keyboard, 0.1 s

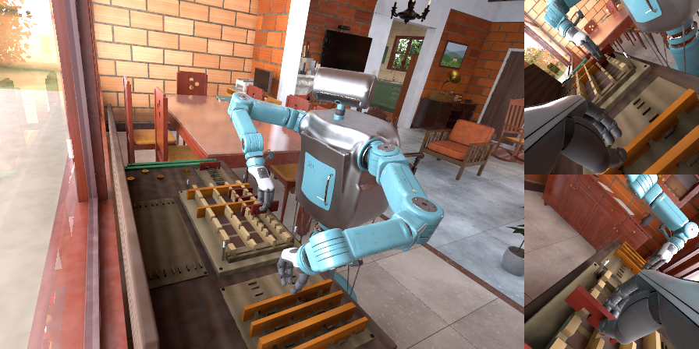R 66 505 887, 0 100 1, 46 1 -89, 5, tips 15 36 124, 23 56 125, 6 56 126. L 140 531 550, -1 100 1, 46 1 -89, 16, tips 15 -32 124, 24 -62 125, 6 -62 125. Base. Camera 586, 5 40 92, 99 -13 0

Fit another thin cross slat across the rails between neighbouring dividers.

R> f3 k1 x5 L> f1 x1
